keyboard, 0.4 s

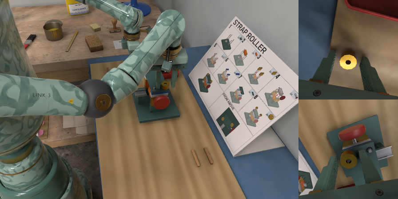R 71 538 622, 1 100 -1, -99 1 -11, 38. L -53 664 914, 1 100 0, 23 0 -97, 44. Base. Camera 686, 2 70 71, 100 -3 0

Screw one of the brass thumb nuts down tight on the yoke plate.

R> q7 x22
